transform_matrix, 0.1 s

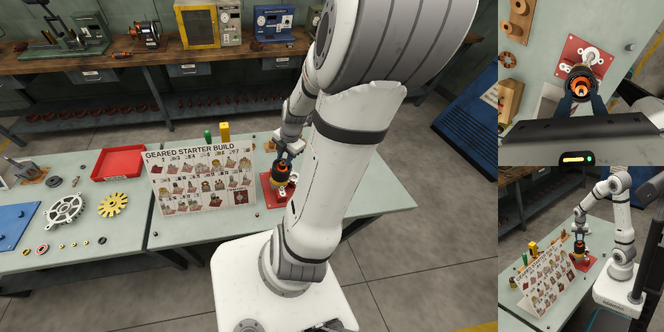R 397 -118 225, 0 0 -100, -91 -41 0, 33. Base. Head -15 53. Camera -5 131 782, 58 -15 -80, -26 -97 0
matrix: 0.409 -0.912 -0.001 0.397 -0.912 -0.409 -0.003 -0.118 0.002 0.003 -1.000 0.225; gripper: 0.033
base: 0.000 0.000 0.000
head: -0.261 0.926

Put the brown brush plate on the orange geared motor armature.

matrix: 0.385 -0.923 -0.002 0.416 -0.923 -0.385 -0.003 -0.113 0.002 0.003 -1.000 0.257
head: -0.259 0.925
